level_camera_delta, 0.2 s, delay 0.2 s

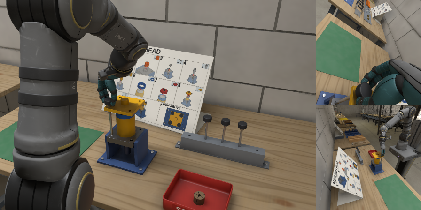R -139 383 745, 0 100 -1, -63 1 78, 20, tips 11 22 104, 21 55 105, 5 55 105. Base. Camera 605, 0 47 88, 100 0 0

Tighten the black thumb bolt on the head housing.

R499500500501576500485t505517495i498492498m500494498 B500500500
